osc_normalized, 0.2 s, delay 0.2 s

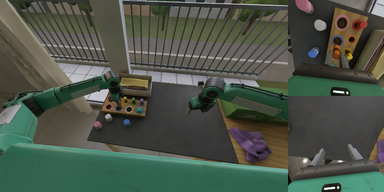R 456 -261 180, 0 0 -100, 23 -97 0, 80. L 528 215 121, -1 0 -100, 100 1 -1, 22. Base. Head 5 52. Camera 130 6 721, 61 5 -79, 9 -100 0

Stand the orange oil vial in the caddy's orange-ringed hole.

[0.000, 0.002, 0.001, 0.000, 0.000, 0.000, -0.45, 0.157, 0.055, -0.002, 0.000, 0.000, 0.000, 0.76, 0.000, 0.000, 0.000, 0.000, 0.000]
